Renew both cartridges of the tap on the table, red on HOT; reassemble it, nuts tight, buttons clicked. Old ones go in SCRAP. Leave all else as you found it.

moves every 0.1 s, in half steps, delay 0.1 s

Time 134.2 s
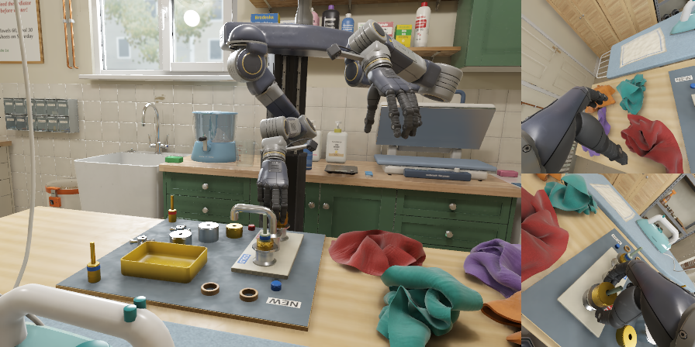C510 R512565471501600501489501401049t514515624i523578625m507578625r490541566l478539560e534518570 L566509448500600500471500596096t515512623i521394624m504394625r487393622l472396602e624478511

R503498497498576501500t501504500i500496500m500496500e564418477
R501498497499574503500t501506500r500500499l501501499e541444472
R499498498499564503500t501511498i500496499m499496498r500500497l501501498e518482477
R497496499498536501500t501516497i499493499m499493498l501500497e497512490
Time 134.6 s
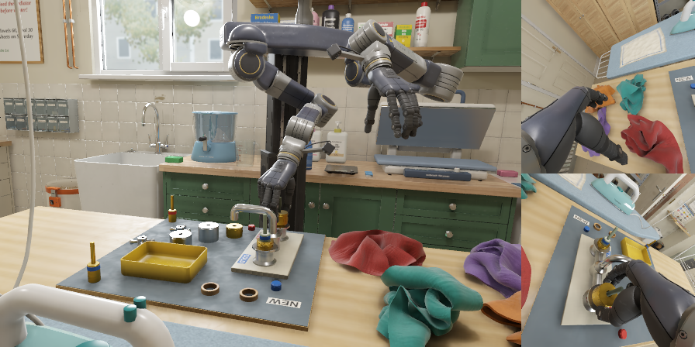C510 R512565471501600500442501419042t515519624i524575626m507576625r490541566l479539560e550499566 L566509448500600500471500596096t515512623i521394624m504394625r487393622l472396602e624478511

Rr500500497l501500497e489520499
R496498501500500500500t501516497i499492499m500492499r500500497e488520502
Ri499491499r500500497l500500498e488518502
Rm500492498r500500497l500500498
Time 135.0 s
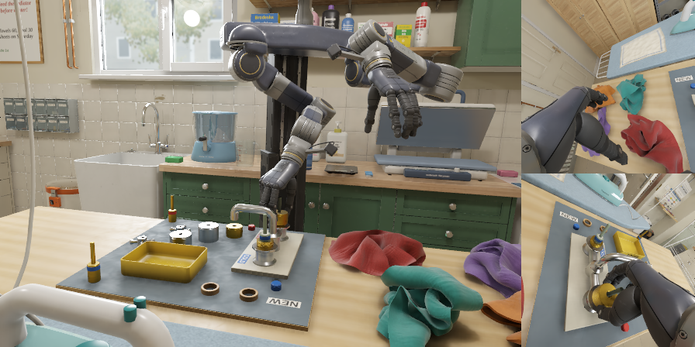C510 R513565470500600500430500429037t515521624i524574625m506574625r490541561l479539556e548502566 L566509448500600500471500596096t515512623i521394624m504394625r487393622l472396602e624478511

R496498501l500500498
Rt501517496r500501497l500501498
hold
R497498503500488500500e487518506
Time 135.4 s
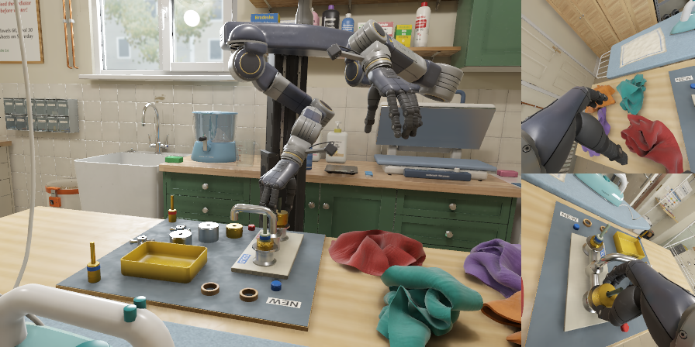C510 R512565470500600500430500428037t515521624i524573626m506573625r490541558l479540553e547504566 L566509448500600500471500596096t515512623i521394624m504394625r487393622l472396602e624478511

R497500503500454500500r499501498l500501498e454552527
R497500503500424500500
R497500503500412500500e409586523
R496500501500408500500
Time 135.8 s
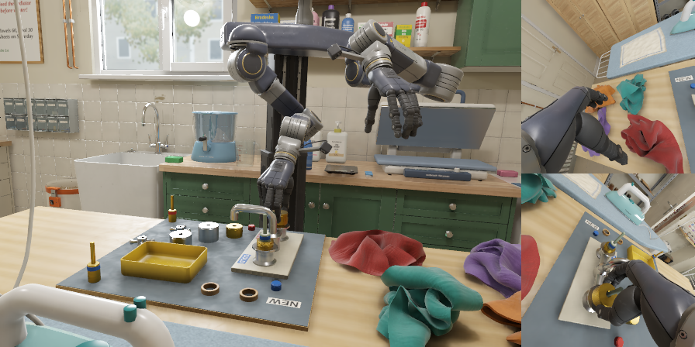C510 R512565470500600500455500410037t516521624i524573626m506573625r490542556l478541551e539512571 L566509448500600500471500596096t515512623i521394624m504394625r487393622l472396602e624478511

R498498501500402500500
R498498501500400500500e381578462
R498498501499400498500
R500498500499400498500
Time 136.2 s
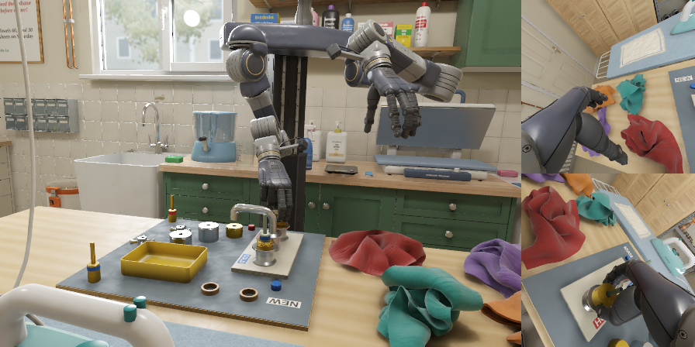C510 R512565471499600500534500406037t517521624i524573626m506573625r490542556l478541551e514531569 L566508448500600500471500596096t515512623i521394624m504394625r487393622l472396602e624478511

R500498500500400500500t498517496i499492498r500501500l500501500
R500498500500400500500
R500498500502402499500
R500498500501402497500e364492396
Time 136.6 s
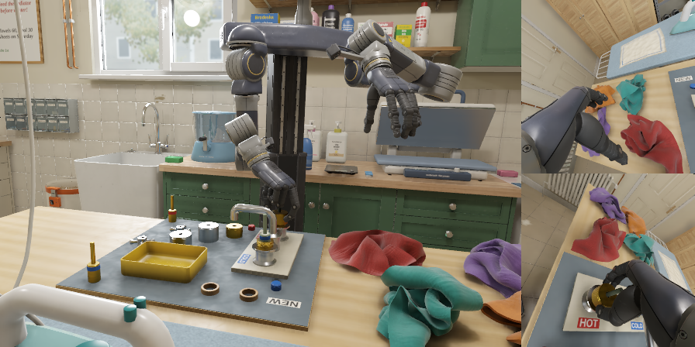C510 R512565470499600499589500454037t516521624i523573625m506573625r490543556l478542551e489541553 L565508448500600500471500596096t515512623i521394624m504394625r487393622l472396602e624478511

R501498502501400497500
R499498503500402500500t497518496m501495499
R501498502500402500500
R501498502500402500500
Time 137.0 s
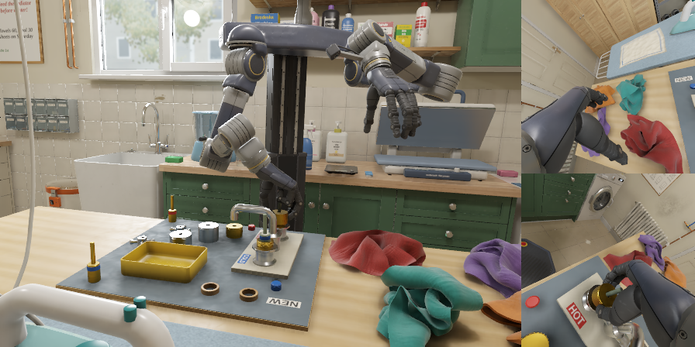C510 R512565470500600499596501527037t515521624i524573625m506573625r490543556l478542551e465536531 L565509447500600500471500596096t515512623i521394624m504394625r487393622l472396602e624478511

R503496501500400500500e459434385
R503496501502406499500t499513497i499494499e457416384
R501498502502442499500t500505499i500498499m500498499e471434421
Rt500499500i500501500m500501500e483466468
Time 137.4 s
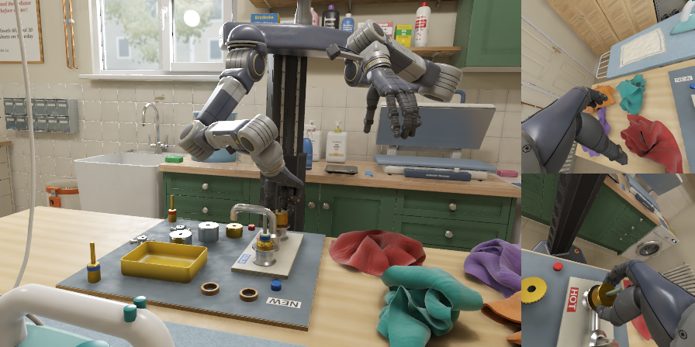C510 R512565470500600500557500582037t515521624i524574625m507574625r490543556l478542551e455523507 L565509447500600500471500596096t515512623i521394624m504394625r487393622l472396602e624478511

R501498504500504500500t500498500i500501500m500502500
R499498503500516500500t500497500i500503500m500503500e487496504
R499498503500550500500t500496500i500504500m500504500
R499500503500586500500i500503500
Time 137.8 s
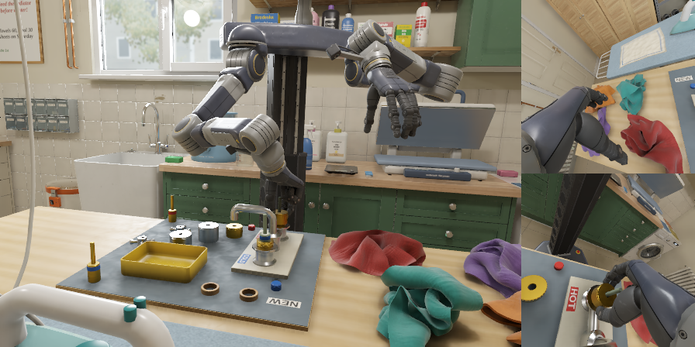C510 R512564470500600500563500578043t515518624i524576625m507576625r490543556l478542551e451519504 L566509448500600500471500596096t515512623i521394624m504394625r487393622l472396602e624478511

R499500504500604500500r500498503l500500502e497554608
R499500504500608500500r500498506l501498505
R501500504500606500500t500499500r500498506l501497504
R504500505500602500500r500500502l501498504e576556619
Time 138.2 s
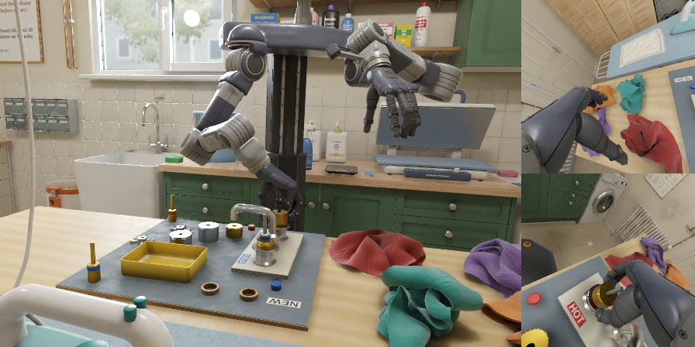C510 R512565470500600500598500521048t515516624i524578625m507579625r490541559l478541553e451530526 L565508448500600500471500596096t515512623i521394624m504394625r487393622l472396602e624478511

R503498503500582500500r500500502l500500503
R500496500500558500500r500500502
R497496499501546502500l500500502e525504538
R498498501501542502500r500500502e432478517
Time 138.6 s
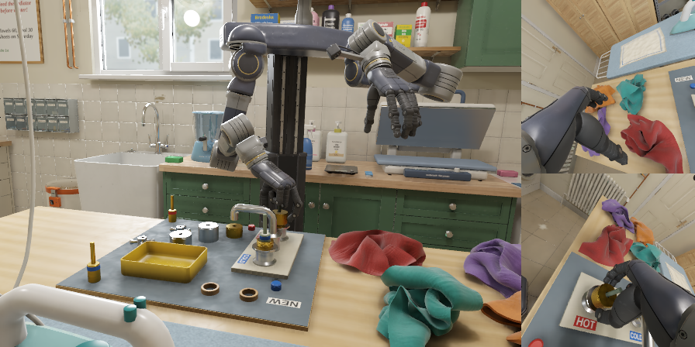C510 R512564470501600500592499460049t515515624i524578625m507579625r490540563l478540558e469539548 L566508448500600500471500596096t515512623i521394624m504394625r487393622l472396602e624478511

R497502505500540500500r500500502e397466506
R498502507500548500500r500500502e408464500
R499500504500564500500l501500501e434468498
R503500503500572500500e465482496
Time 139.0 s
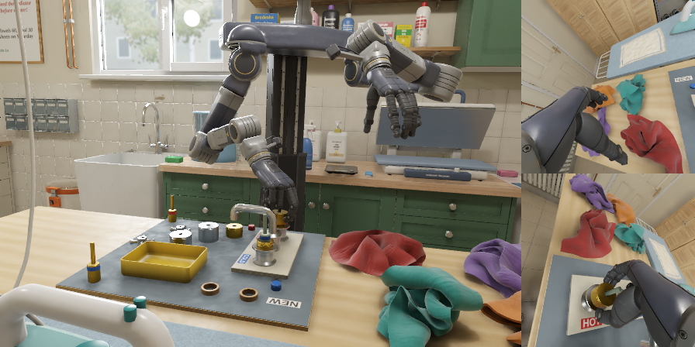C510 R512564470499600500569500427049t515515624i524578625m507579625r490540566l478539559e453533550 L565509448500600500471500596096t515512623i521394624m504394625r487393622l472396602e624478511

R503500503499582498500e503502495
R503500503499592498500e529518486
R502496499500600500500e549526468
R499496498500606500500e575532457
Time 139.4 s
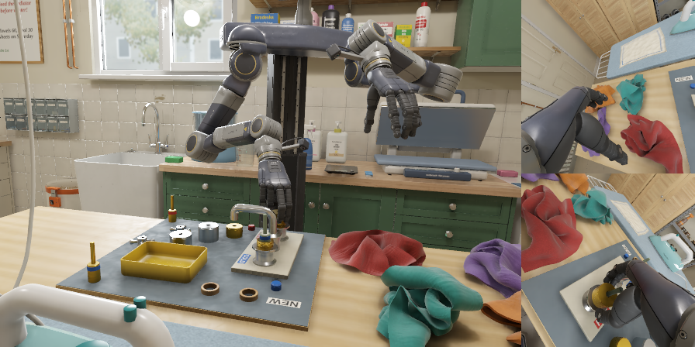C510 R512565470500600500512500401049t515515624i524578625m507579625r490540566l479539560e451532549 L566509448500600500471500596096t515512623i521394624m504394625r487393622l472396602e624478511

R500498500500600500500t500508500i500492500m500491500e598536473
R499500503500584500500t500503500i500499500m500498500
R498502507501570502500t501508499i499498500m499498499r500500498l500500498
R499502509503560501500t501513498i499497499m499498498r500500497e657512559
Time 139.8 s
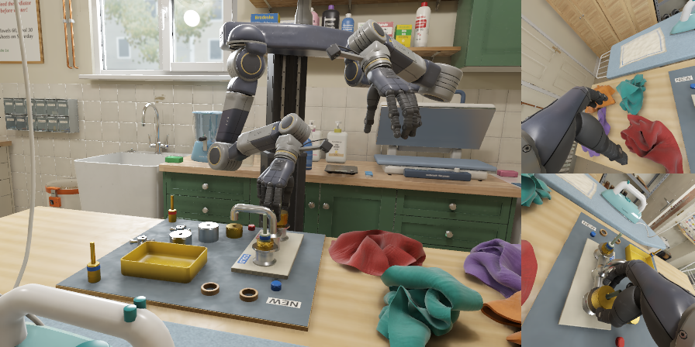C510 R512564469501600499446500416043t514517624i524575625m507575625r490540566l479539560e470539544 L566509447500600500471500596096t515512623i521394624m504394625r487393622l472396602e624478511

R498502507503534501500t502517497i499494499m500495498r500500497l501500497e602500537
Rm500495499r500500497
Rt502515497i499492499m500491498r500500497l501500498
R496502501500492500500r500500497l500500498
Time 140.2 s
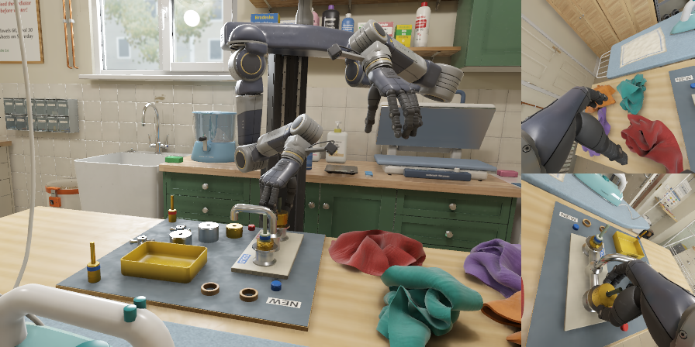C510 R513564470500600500430500429038t514521624i523574625m506575624r490540562l479540556e491540552 L566509448500600500471500596096t515512623i521394624m504394625r487393622l472396602e624478511

R498500501498468501500r500500497l500500498
R498500501498444501500t501516497i500493499l500500498e355492446
R497500499500432500500r500501497l500501498
R496500501502420499500
